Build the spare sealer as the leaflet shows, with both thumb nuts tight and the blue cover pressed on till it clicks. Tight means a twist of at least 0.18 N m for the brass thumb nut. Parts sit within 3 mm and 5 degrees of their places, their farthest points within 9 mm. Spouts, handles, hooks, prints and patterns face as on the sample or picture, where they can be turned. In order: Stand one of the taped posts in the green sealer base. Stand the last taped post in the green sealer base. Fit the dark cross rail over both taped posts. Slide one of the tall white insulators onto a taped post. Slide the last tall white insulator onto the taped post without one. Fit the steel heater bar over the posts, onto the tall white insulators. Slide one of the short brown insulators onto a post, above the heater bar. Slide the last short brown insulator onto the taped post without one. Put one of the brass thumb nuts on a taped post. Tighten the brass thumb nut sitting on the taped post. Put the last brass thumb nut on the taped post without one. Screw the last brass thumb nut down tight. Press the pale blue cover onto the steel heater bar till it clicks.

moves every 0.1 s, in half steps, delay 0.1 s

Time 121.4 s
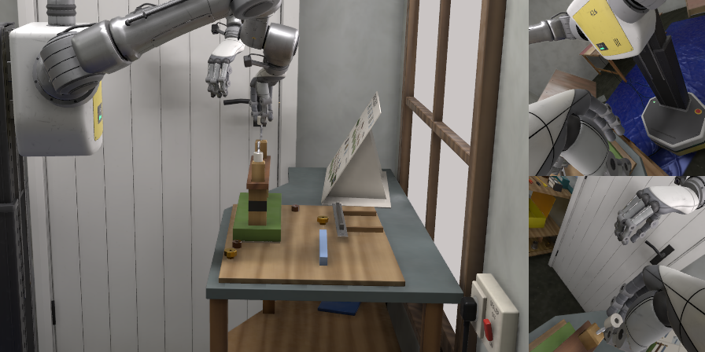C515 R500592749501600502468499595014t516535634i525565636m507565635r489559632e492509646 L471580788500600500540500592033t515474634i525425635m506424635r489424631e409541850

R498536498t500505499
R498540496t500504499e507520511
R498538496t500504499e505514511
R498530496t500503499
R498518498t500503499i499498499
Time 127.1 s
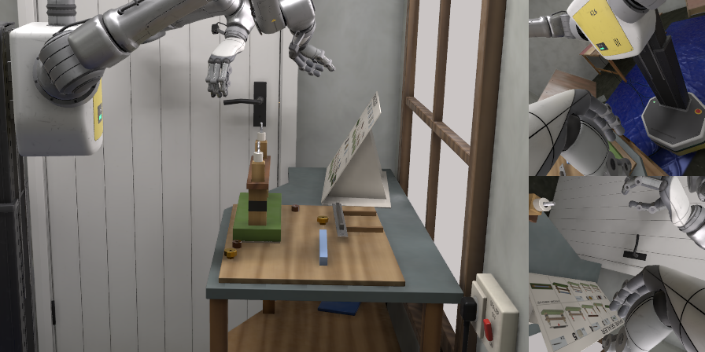C515 R541559762574555538441526577033t514526635i525576635m507575635r489576632e487498646 L471580788500600500540500592033t515474634i525425635m506424635r489424631e409541850

R510444531497434410500
R481460527489428411500
R464470521485424411500
R455482512479426414500
R452490506476430416500e488480514
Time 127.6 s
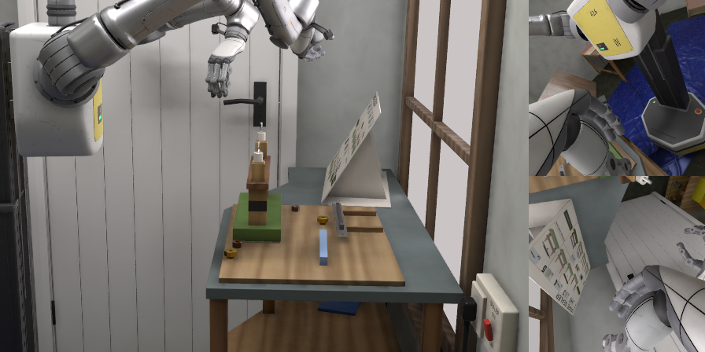C515 R539545771557502582448578534033t514526635i525576635m507575635r489576632e485495647 L471580788500600500540500592033t515474634i525425635m506424635r489424631e409541850

R454500500472434417500e489486509
R458512489468438417500e491488507
R463524480464438420500e491488507
R470536469460438424500e491488507
R479548456457440427500e493490507
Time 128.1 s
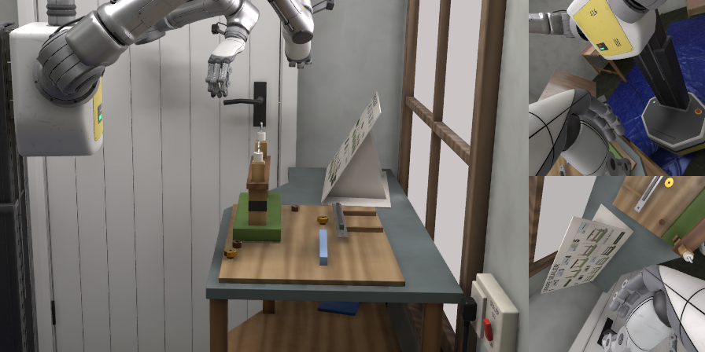C515 R527546771508503600502600497033t514526635i525576635m507575635r489576632e482491648 L471580788500600500540500592033t515474634i525425635m506424635r489424631e409541850

R491554447455442429500e493490507
R504558437451446433500e493490507
R516558430450450438500e493492507
R527554422449452442500e493492507
R536546419449456446500e495494507
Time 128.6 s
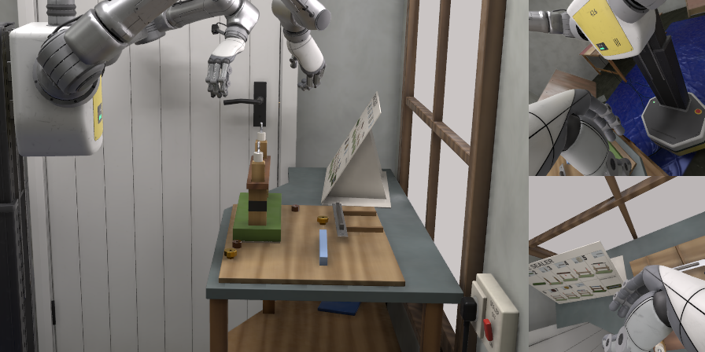C515 R526564754475554580571567478033t514526635i525576635m507575635r489576632e480488648 L471580788500600500540500592033t515474634i525425635m506424635r489424631e409541850

R542538416450462452500e495494507
R546530418450466456500e495494507
R549522421453470461500e497496506
R548514428457474465500e497496506
R544508434462480470500e497498504
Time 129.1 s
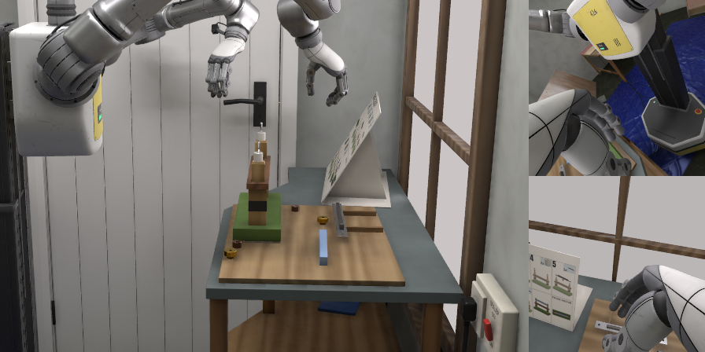C515 R537573734482588545595527484033t514526635i525576635m507575635r489576632e478486648 L471580788500600500540500592033t515474634i525425635m506424635r489424631e409541850

R539502441467484474500e499498504
R534498451473486479500e499498504
R526496463480490482500e499498504
R517498474484494488500
R510500483491496493500
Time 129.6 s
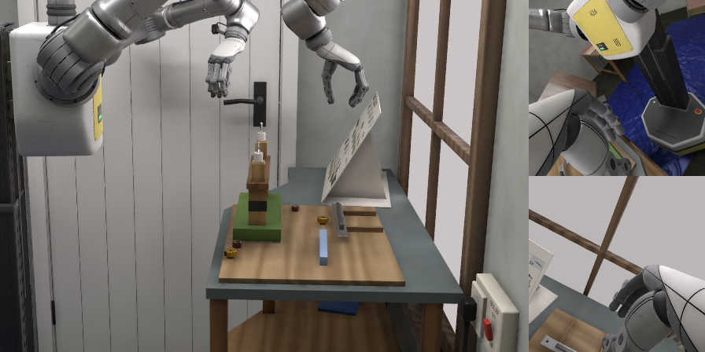C515 R548574718499599516600502495033t514526635i525576635m507575635r489576632e477484648 L471580788500600500540500592033t515474634i525425635m506424635r489424631e409541850

hold
hold
hold
R496520499t501504500i500497500m500497500r500496500e512516501
R496542497498502500500t501504499i500499500m500499500e524530497
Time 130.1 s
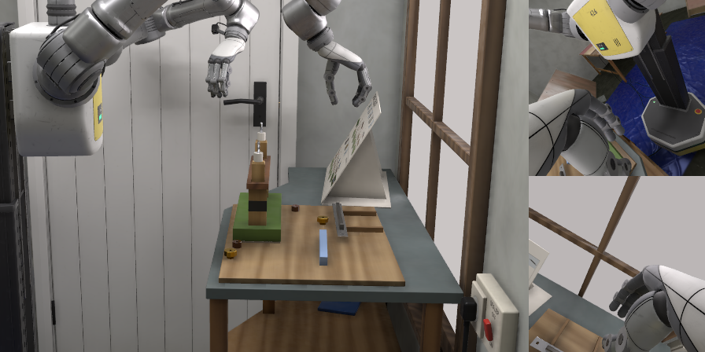C515 R550574717501599513600500497033t514526635i525576635m507575635r489576632e476484649 L471580788500600500540500592033t515474634i525425635m506424635r489424631e409541850

R498570496t501509498i499497499m500498499e539550493
R498588498500500500500t500501500i500498500m500499500e545562492
R498600496t500502500e543564503
R498602496t500505499i500497500m500498500e541566507
R496604499t500498500i500500501m500499500e536564516
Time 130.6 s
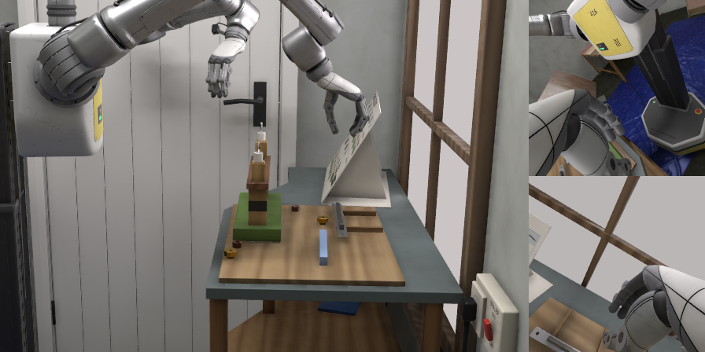C515 R550592716500599512600500496025t515531634i525572635m507573635r489572632e485496648 L471580788500600500540500592033t515474634i525425635m506424635r489424631e409541850

R496606499
R496604499i500501500e531568520
R498604498e532576512
R500600496
R498592496
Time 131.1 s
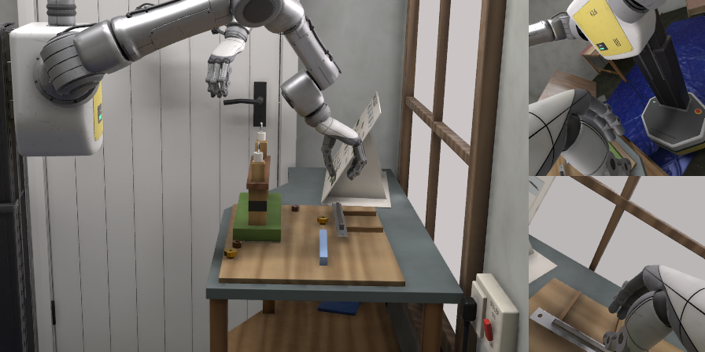C515 R549621717500599512600501496026t515529634i525572635m507572635r489572632e493513652 L471580788501600500540500592033t515474634i525425635m506424635r489424631e409541850

R496570497
R496548499
R498524498
hold
hold
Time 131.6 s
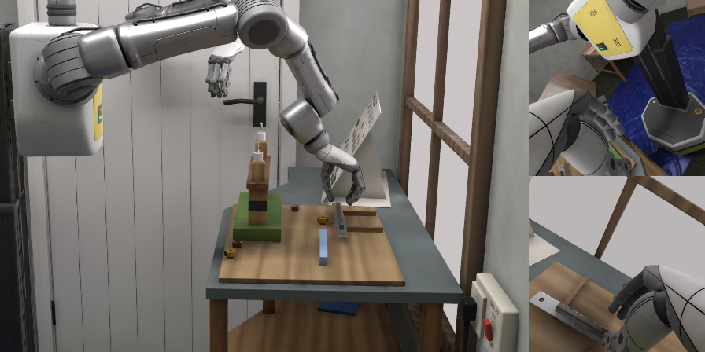C515 R549635717500599512600500496026t515529634i525572635m507572635r489572632e497524656 L471580788500600500540500592033t515474634i525425635m506424635r489424631e409541850

R498502496
R498504496
R498518498502500500500
R498532498
R498538498
R498534498
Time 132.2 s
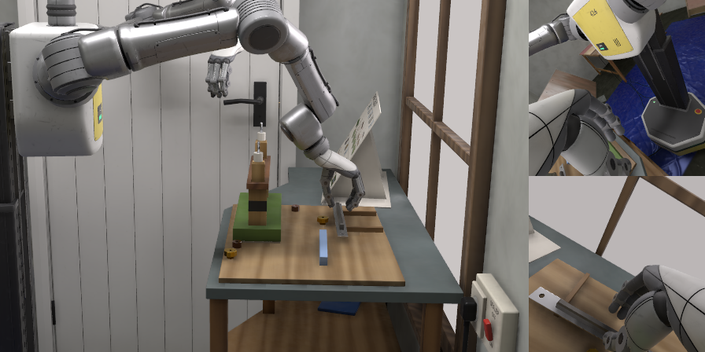C515 R549639716500599513600500496026t515529634i525572635m507572635r489572632e497527656 L471580788500600500540500592033t515474634i525425635m506424635r489424631e409541850

R496530499
R496524499
R498514498
hold
hold
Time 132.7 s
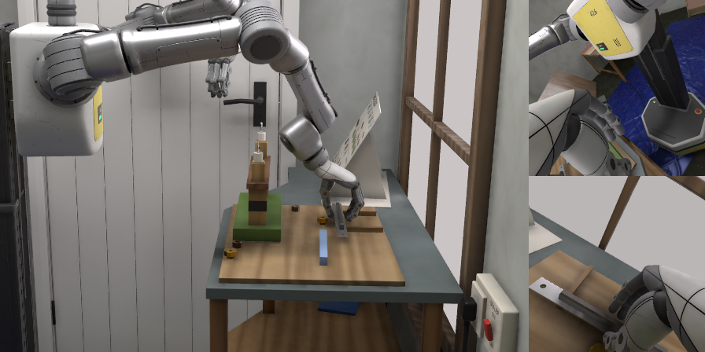C515 R549645717500599513600500496026t515529634i525572635m507572635r489572632e498532658 L471580788500600500540500592033t515474634i525425635m506424635r489424631e409541850

Rt500501500i500499500m500498500r500498500
Rt501504500i500496500m500495500r500494500
hold
Rt501504500i500496500m500495500r500494500
Rt500503500i500496500m500495500r500494500
Ri500496500m500495500r500494500
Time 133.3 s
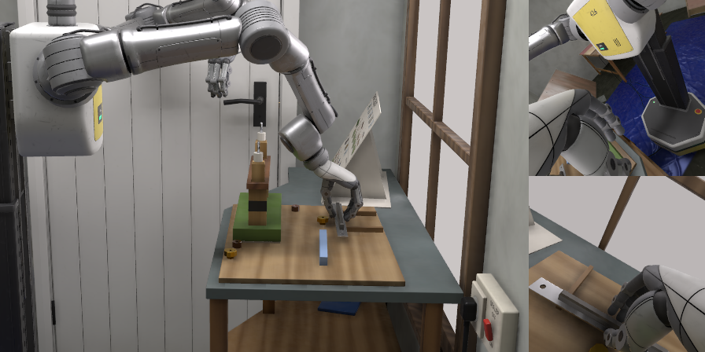C515 R549645717500599513600500496017t516534634i525568635m507566635r489566632e498532658 L471580788500600500540500592033t515474634i525425635m506424635r489424631e409541850

Rt500503501i500495500m500499500r500494500
Rt500503501i500495500m500501500r500494500
Rt500501500i500495500r500499499
Rt500499499i500495500
Ri500495500
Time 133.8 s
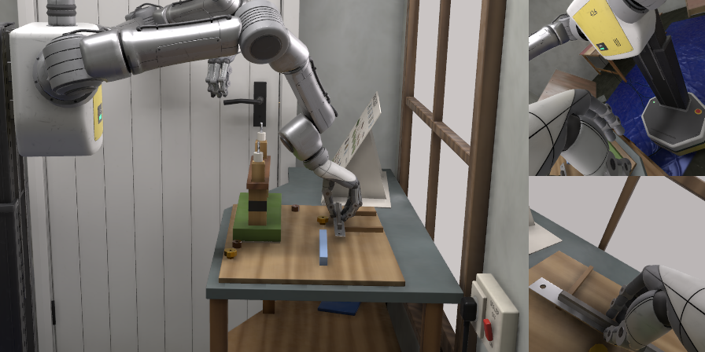C515 R549645717500599513600500496011t516535635i525561635m507565636r489559632e498532658 L471580788500600500540500592033t515474634i525425635m506424635r489424631e409541850

Rt501505499i500498499m500498499
Rt501514497i499495498m500496499r500499500
Rt502522494i498492496m500494498
Rt502522493i498488495m499495498r500498499
Rt502521493m499493497r500497499
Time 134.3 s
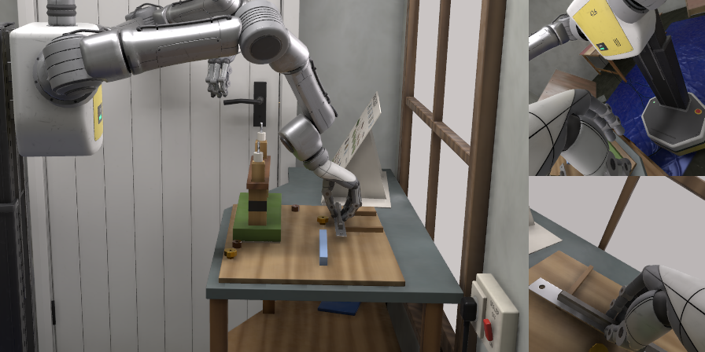C515 R549645717500599513600500496007t517538634i525559635m507564636r489560631e498532658 L471580788500600500540500592033t515474634i525425635m506424635r489424631e409541850

Rt502520493i497487495
Rt502521493
Rt502521493
R498498496t501521492
R498486496t501521492
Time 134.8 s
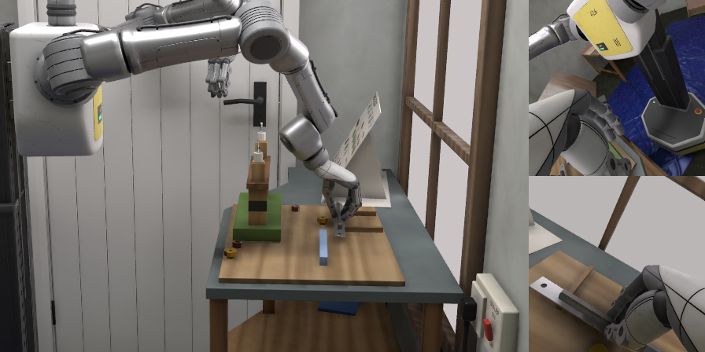C515 R549645717500599513600500496007t517538634i524559636m506563635r489559631e498532658 L471580788500600500540500592033t515474634i525425635m506424635r489424631e409541850

R496468497t501520492r500497499
R488440499t501520493i499486494
R476418499t501520493e484432488
R462406499500498500500t501520493m500493497e478418487
R450404500500498500500t501521493
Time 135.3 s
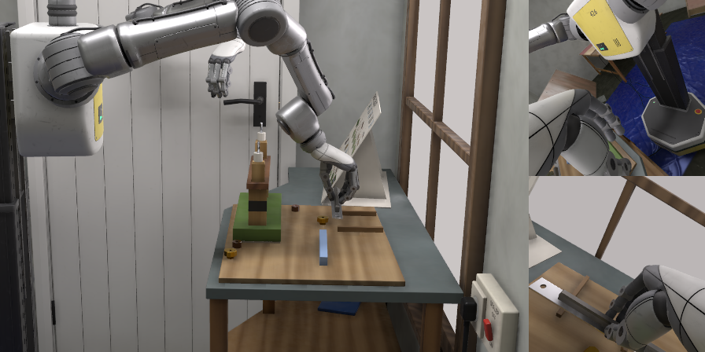C515 R547631717501599513600500496005t517538634i526559636m506561634r489560631e496522656 L471580788500600500540500592033t515474634i525425635m506424635r489424631e409541850

R440406501500498500500t501521492i497488495m500498499r500496498
R432410500t501521492
R428414501t501521492
R424418503500498500500t500521492i497487494
R422420502t500520492
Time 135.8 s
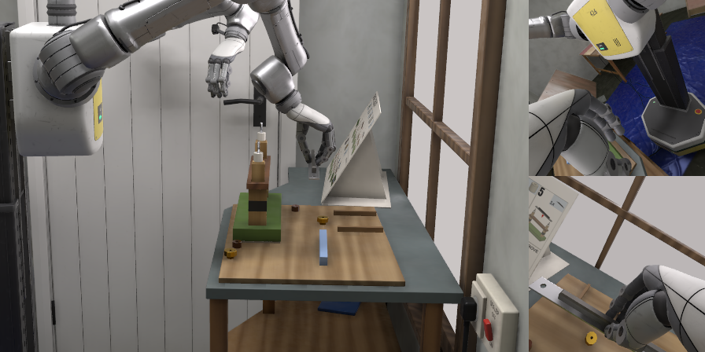C515 R531608718501599514600499497005t517539634i525560636m506560634r489560631e488501651 L471580788500600500540500592033t515474634i525425635m506424635r489424631e409540850

R420422502t500520492e454432489
R418422502t500520492e450434490
R416426502498498502500t500520492r500497499e450440488
R414436503t500520492e454446489
R418452502t500520492e459456497
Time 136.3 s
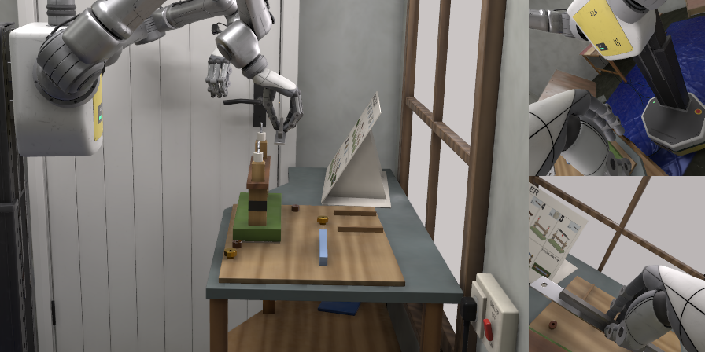C515 R510588719501599513600499499005t517539634i525560635m506560634r489559631e476484648 L471580788500600500540500592033t515474634i525425635m506424635r489424631e409541850

R441484499t500520492
R468512500t500520493r500496498
R488520499t499520493i498487495
Rt499520493
Rt499521493r500497499
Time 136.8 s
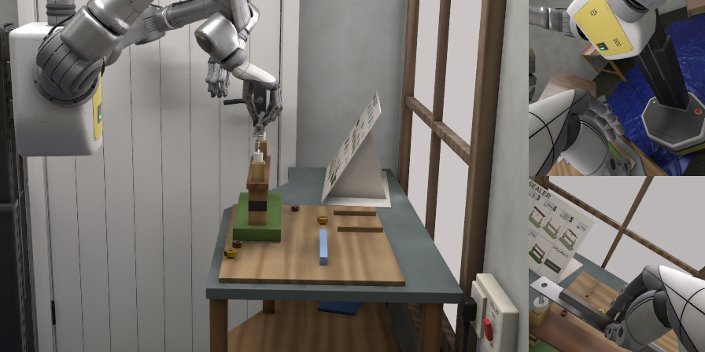C515 R500586719501599513600499499005t517539634i525560635m506560634r489559631e471478650 L471580788500600500540500592033t515474634i525425635m506424635r489424631e409541850

Rt499520492
Rt499521492
Rt499520492
R498502496t499520492r500496498
R496506497500498500500t499520492
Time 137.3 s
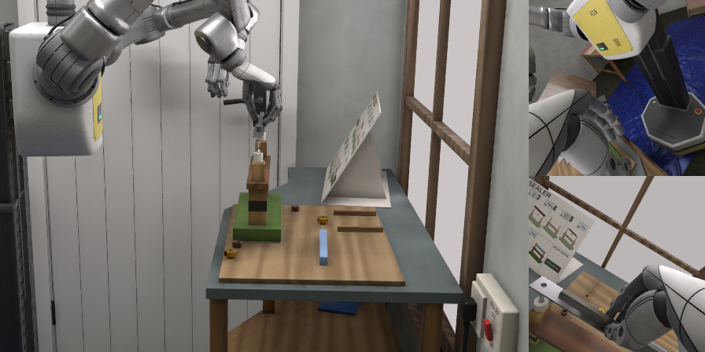C515 R500587719501599513600500499005t517539634i525560636m506561634r488560631e471478650 L471580788501600500540500592033t515474634i525425635m506424635r489424631e409541850

R496508497500496500500t499520492
R496510497t499520492 L498500496
R498508496t499520492
R498504498t498520493m500498500
Rt498520493
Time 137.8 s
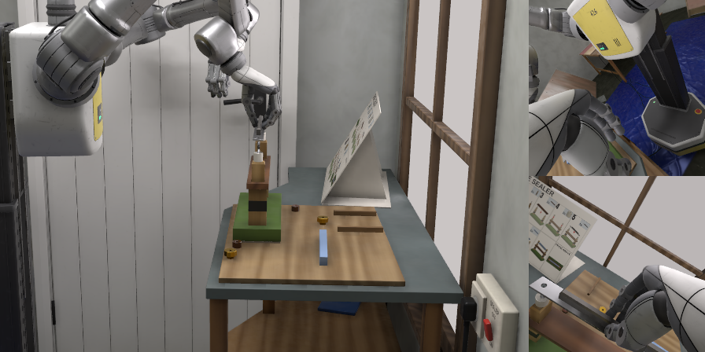C515 R499589719500599513600500501005t517539634i525560636m506561634r488559631e472479650 L471580788500600500540500592033t515474634i525425635m506424635r489424631e409541850

Rt498520492
Rt498521492m500499499
Rt498521492
Rt498520492
R498500496500500498500t498520492
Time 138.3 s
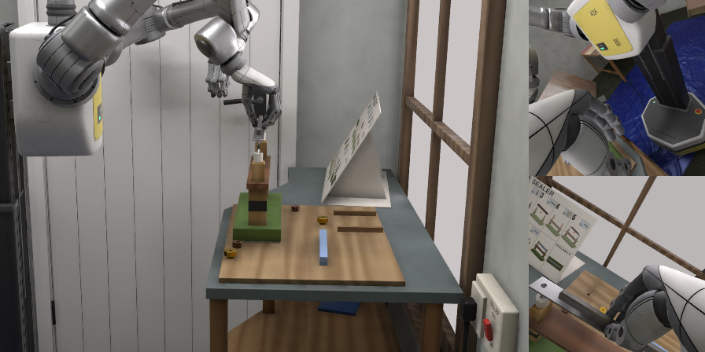C515 R499589719500599513600500501005t517539634i525560636m506561634r488559631e472479650 L471580788500600500540500592033t515474634i525425635m506424635r489424631e409541850

R500502496t498520492
R498506498498500498500t498520493
R498510498t498520493
R498510498t498520493
R498510496t497520493
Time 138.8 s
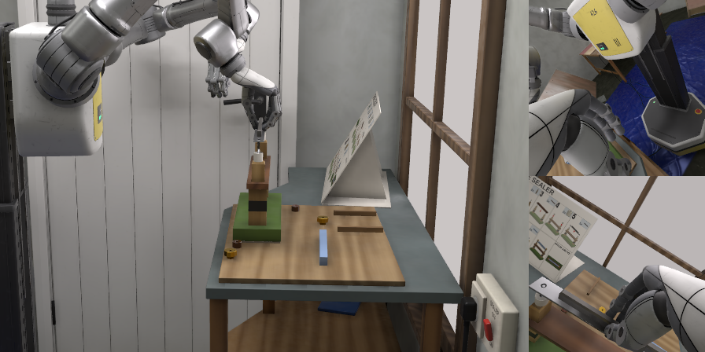C515 R499590719501599512600499501005t517539634i525560636m506561634r488559631e472480652 L471580788500600500540500592033t515474634i525425635m506424635r489424631e409541850

R498506496t497520492
Rt497521492
Rt497521492
Rt497520492
R498502498t497520492
R498514496502500500500t497520492m500499500
R498524496t497520492
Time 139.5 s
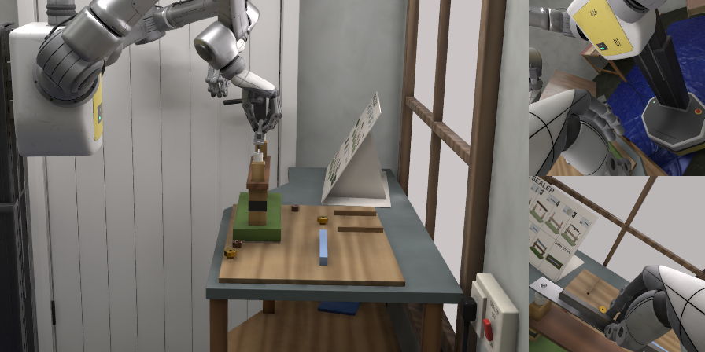C515 R499591719501599512600499501005t517539634i525560636m506561634r488559631e473481653 L471580788500600500540500592033t515474634i525425635m506424635r489424631e409541850

R498526496502502502500t497520492
R498520498t497520492
Rt497520493e503504508
R496504497t496520493r501496498
Rt496520492
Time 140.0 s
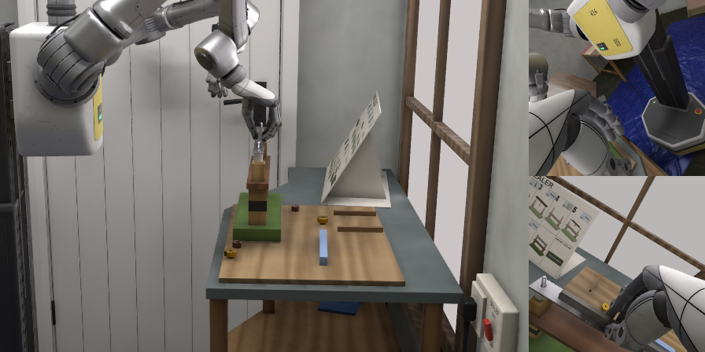C515 R499596719501599513600499500005t517539634i525560636m506561634r488559631e475483655 L471580788500600500540500592033t515474634i525425635m506424635r489424631e409541850

Rt496520492
Rt496521492r500497499
Rt496520492
Rt496520492 Lt499505501i499494502m500506497r500502499
Rt496520492r500496498 Lt497516502i496481502m499519484r499516491
Rt496520492 Lt495528501i494472501m499526466r499531470
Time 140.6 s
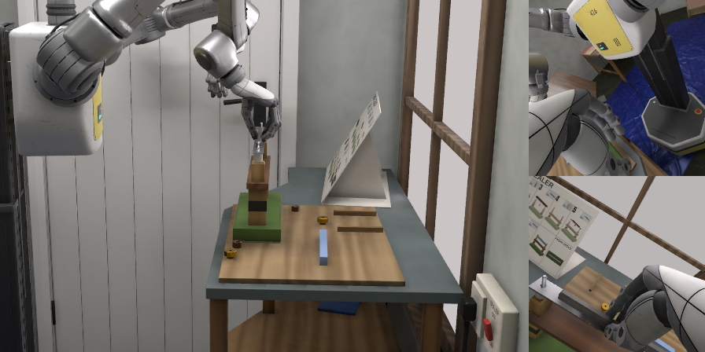C515 R499596719501599513600499500005t517539634i525560636m506561634r489560631e475483655 L471580788500600500540500592033t515474634i525424635m506424635r489424631e409541850

Rt496520492 Lt495530498i493472497m500521455r500529454
Rt496520492 Lt497521497i495481497m501510463r501516453
Rt496520492r500497499 Li497491497r501502473
Rt496520492 Lm501500492r501500489
Rt496520492 Lr500499495
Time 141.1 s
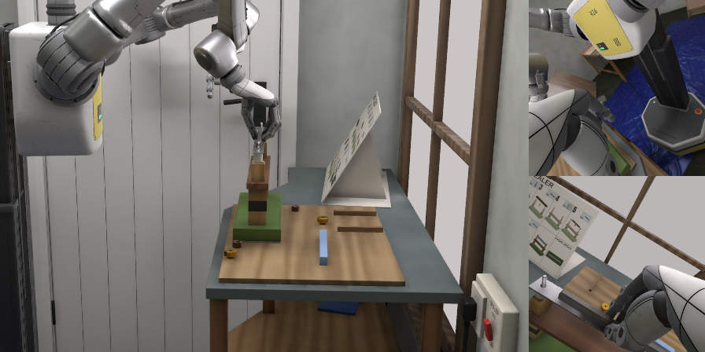C515 R499596719501599513600499500005t517539634i525560635m506561634r489559631e475483655 L471580788500600500540500592071t509508634i517390635m506453585r489458580e409541850

Rt496520492 Lr500500496
R498502498t497510497i498493498r500498499
Rt500500501i500499500m500499500r500499500
Rt500499500i500501500m500501500r500501500
hold
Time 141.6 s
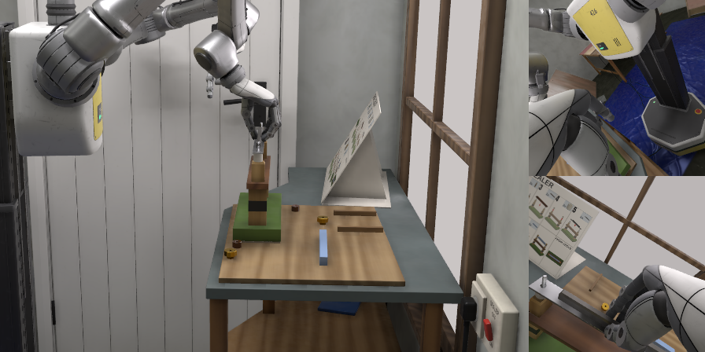C515 R499596719501599513600499500006t517538634i525560636m506561634r489560631e475483655 L471580788500600500540500592073t509510633i517388634m507453580r489457571e409541850

Rt500500499i500501500m500502500r500502500
Rt500500499i500501499m500502500r500502500
Rt499496499i500506499m500507500r500505500
Rt499493500i500510499m500510501r500508500
Rt499495500i500508500m500510501
Rt500498501m500504501r500505500
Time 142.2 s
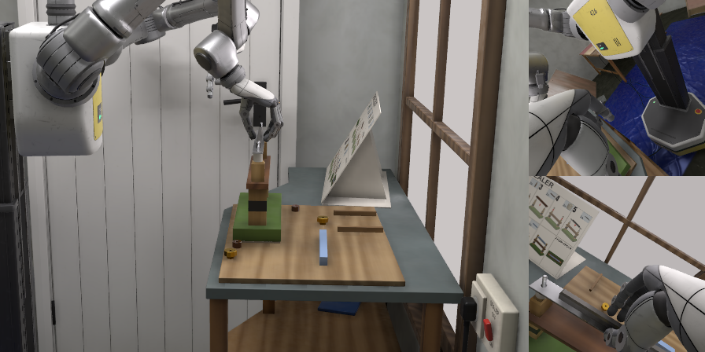C515 R499596719501599513600499500021t516532633i525568635m506569635r489567631e475483655 L471580788500600500540500592073t509510633i517388634m507453580r489457571e409541850

R500496496i500500501m500499501 L507500491t501495501i500509502
R500488496m500498500 L523500477t501492501i499512502
R499474494 L545502458t502489500i500514501
R497458492 L566502444500498500500t502490500i500511500
R499444490 L578500432500496500500t501491500i500510500
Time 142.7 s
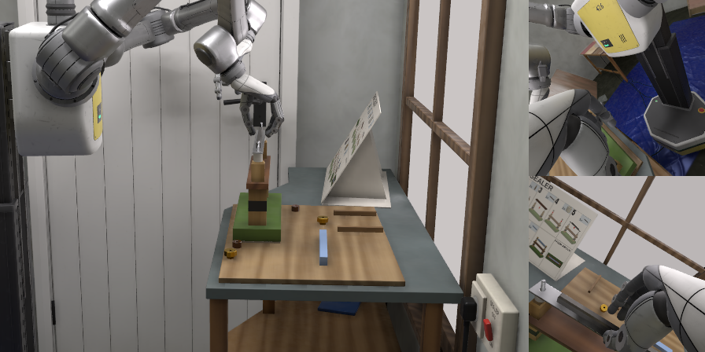C515 R499594719501599513600499500023t515531634i525570636m506570635r489570631e474482653 L476580784500600500540500592059t510502634i516400636m507453580r489457571e416543849

R497434492e469466460 L584498427500496498500t502491500i500509500
R497436494e469470463 L584500427500496498500t502490500i500510500
R496448497 L584502429500494498500t502490500i500511500
R498470498 L584508429500494498500t502490500i500510500e589510439
R500488498 L584518429500494498500t502490500i500505500e585508435
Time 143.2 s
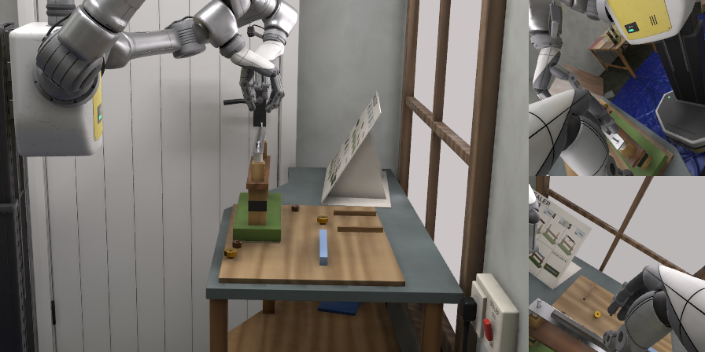C515 R499577718501599513600499500022t515531634i525570636m506570635r489570631e467474644 L500580765499600500536500593034t513486634i516418636m507453580r489457571e441549836

L581536434t501492500i500504500
L573554439501496496500t499501500i500505499
L560570446501494496500t500497499i501510498m500500497r500500498
L545588458t500501500i499500500m499500500r501500500
L531602472500494498500i500498500m500500501r500500501
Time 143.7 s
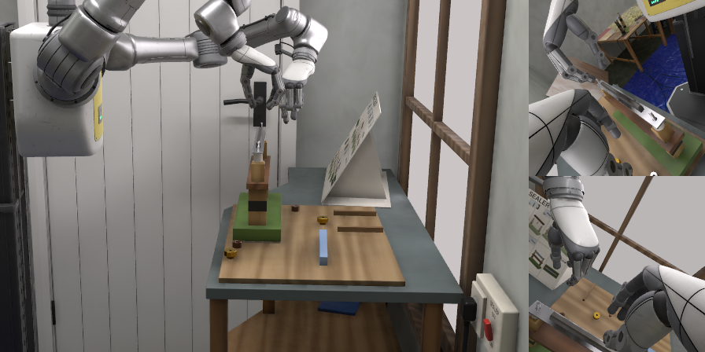C515 R499577718501599513600499500022t515531634i525570636m506570635r489570631e466474643 L519593749499600501532500595022t514478634i517428634m507453579r489457570e459555821

L518608484t500496500i500501500m500500501r500499500e506550483
L509612493500494498500t501497500i500498500m500500501r499500500
L502614498t500498500
L498612500500496498500
L498606500500496496500
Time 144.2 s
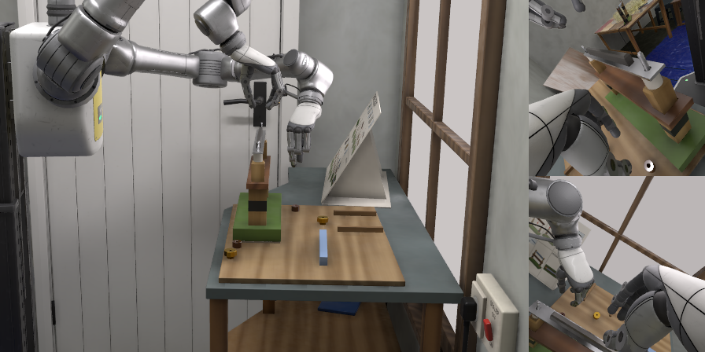C515 R499577718501599513600499500022t515531634i525570636m506570635r489570631e466474643 L523621746499600500529500596021t514476634i517423635m507453581r489457571e461569816

L498592500e495542491
L498568498
L498540498
hold
L498504498500500500500
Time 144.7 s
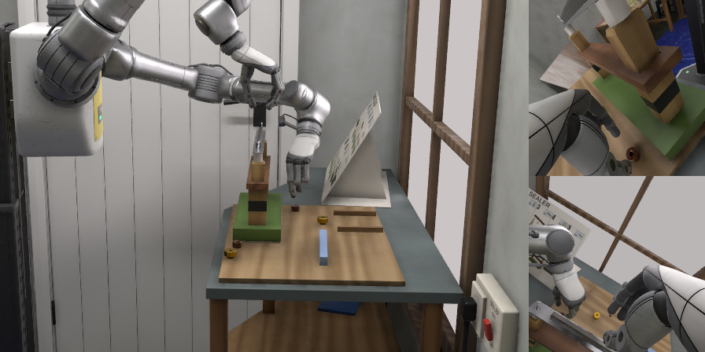C515 R499577718501599513600499500022t515531634i525570636m506570635r489570631e466474643 L523639746500600500527500596022t514476634i517423635m507453581r489457571e459580814

hold
hold
L498516498
L498532496
L498540496
L498534496500500500500
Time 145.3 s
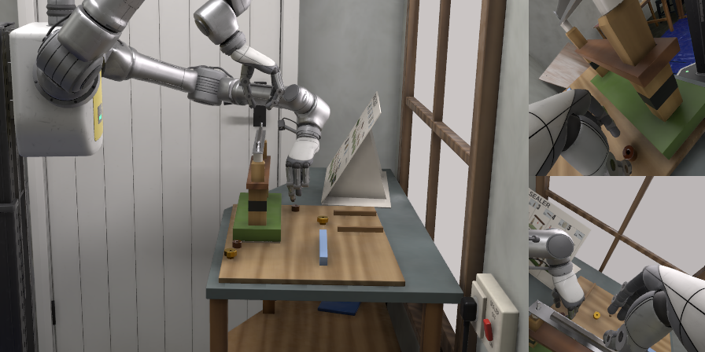C515 R499577718501599513600499500022t515531634i525570636m506570635r489570631e466474643 L523642746500600500527500596022t514476634i517423635m507453581r489457571e459582813

L498530498
L498524498
L498514498
hold
hold
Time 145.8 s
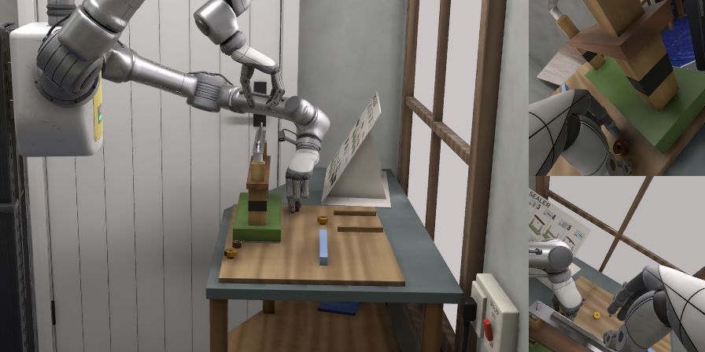C515 R499577718501599513600499500022t515531634i525570636m506570635r489570631e466474643 L523649746500600500527500596022t514476634i517423635m507453581r489457571e458586812

Lt501497500i500502500
Lt501494500i500506500
Lt502491500i500509500
Li500509500
Lt500496499i500505499m500500499
Lt500491498i501509498m500500496r501500497
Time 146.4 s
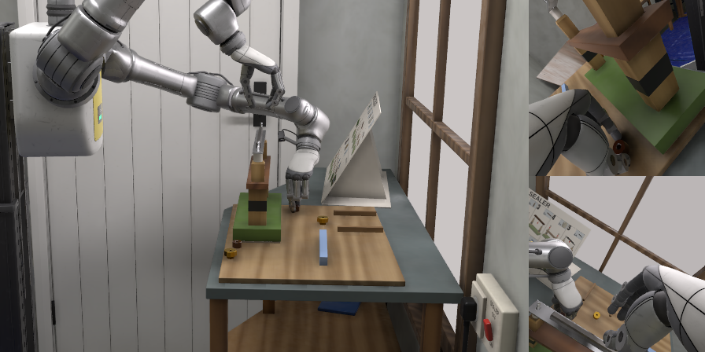C515 R499577718501599513600499500022t515531634i525570636m506570635r489570631e466474643 L523649746500600500527500596010t516467634i517430636m507453581r489457571e458586812

Lt501488497i502512496
Lt501489497m500500496r500500497
Lt500489497m500500497r500500497
Lt501489497m500500497r500500497
L498500498t501490497m500500497r500500497
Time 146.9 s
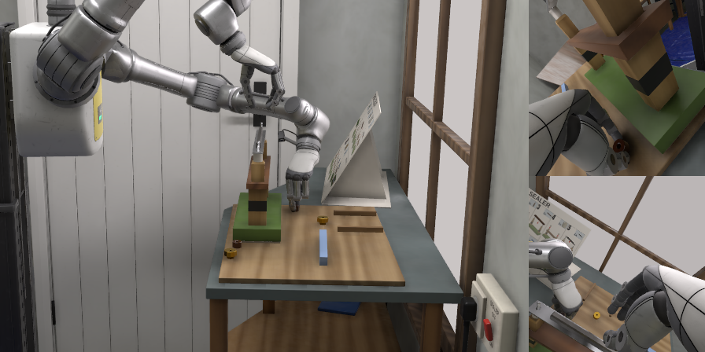C515 R499577718501599513600499500022t515531634i525570636m506570635r489570631e466474643 L523649746500600500527500596006t516465633i517434634m507453575r489457567e458586812

Lt501489497m500500497r500499497
Lt501489497m500500497r500499497
Lt501490497m500500497r500499497
Lt501490497m500500497
L500500496t501490497m500499497r500499498
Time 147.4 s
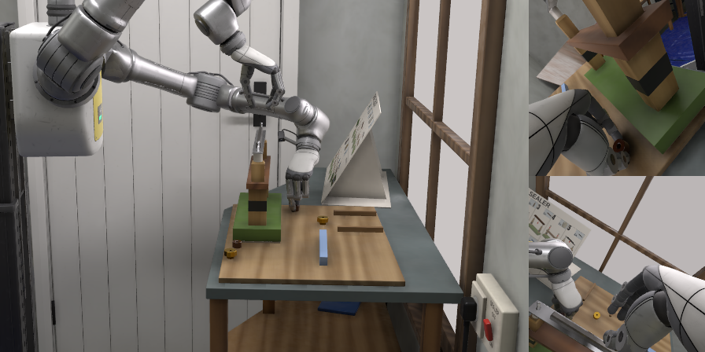C515 R499577718501599513600499500022t515531634i525570636m506570635r489570631e466474643 L523649746500600500527500596006t516465633i517434634m507453571r489456562e458586812

Lt501490497
Lt501490497r500498499
Lt501490497
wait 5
L498486498
L498470498500498500500
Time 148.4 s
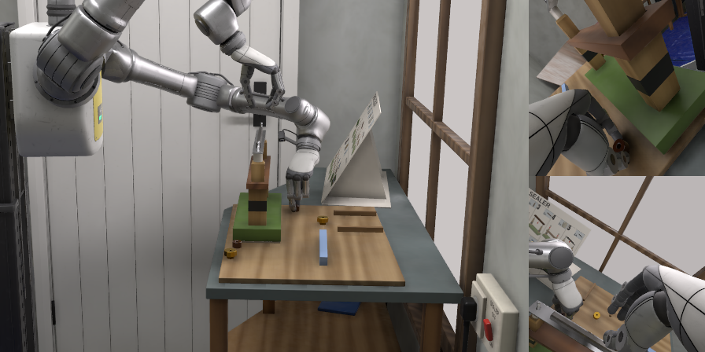C515 R499577718501599513600499500022t515531634i525570636m506570635r489570631e466474643 L523649746500600500527500596006t516465633i517434634m507452568r489453560e459586811

L498446498500492500500
L498428498500484500500e497458525
L496418500500474500500
L494416499500466500500
L492416499500462500500
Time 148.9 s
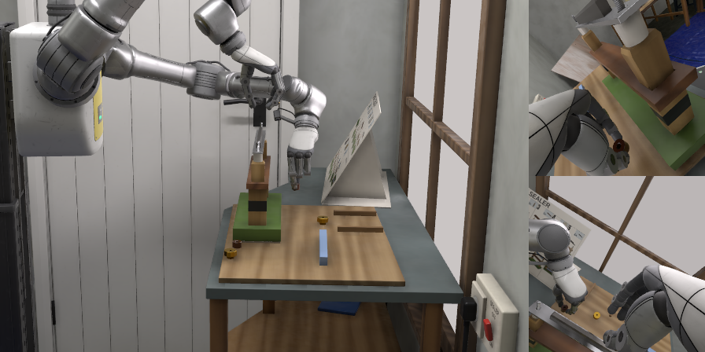C515 R499577718501599513600499500022t515531634i525570636m506570635r489570631e466474643 L523634746500600500517500599006t516465633i517434634m507452568r489453560e457578817

L492416499500462500500
L488416499500462500500
L484418500500462498500
L478420501500462498500e476450533
L472420501500462500500
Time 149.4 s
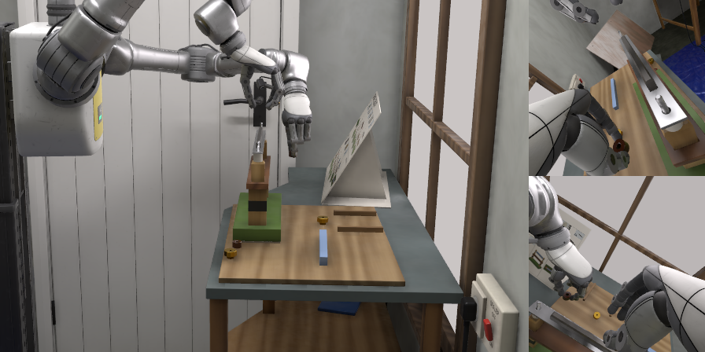C515 R499577718501599513600499500022t515531634i525570636m506570635r489570631e466474643 L520612746501600501482499598006t516465633i517434634m507452568r489453560e451567827

L466424504500462500500
L460428505500462500500
L452432504500462500500
L444438505500464500500
L436452508500468500500
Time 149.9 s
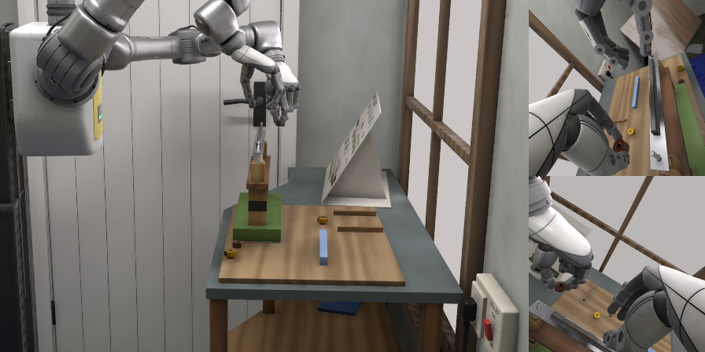C515 R499577718501599513600499500022t515531634i525570636m506570635r489570631e467474643 L510591748501600501447499585006t516465633i517434634m507452568r489453560e443555835

L436470508500474500500
L456500505500484500500
L480522500
R500502498 L496522499
hold
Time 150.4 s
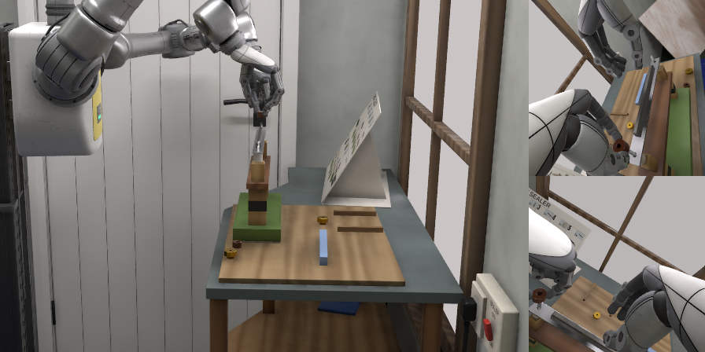C515 R499577718501599513600499500022t515531634i525570636m506570635r489570631e467474643 L499588750502600502434500575006t516465633i517434634m507452568r489453560e434551841

hold
hold
hold
hold
L498508496
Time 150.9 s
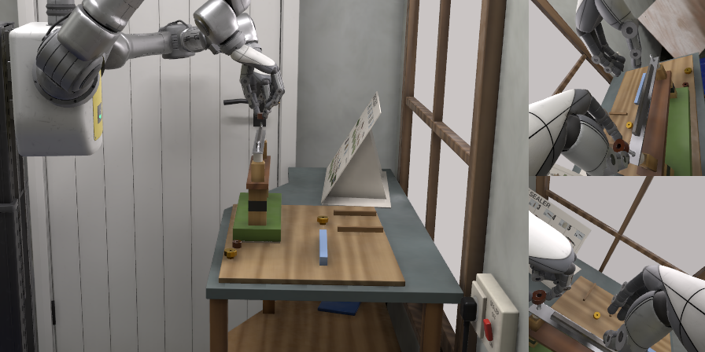C515 R499576718501599513600499500022t515531634i525570636m506570635r489570631e467474643 L499588750502600502435500576006t516465633i517434634m507452568r489453560e434552841

L498514496
L498516496
L498514496
L498512496
L498512496t502489497i501509498
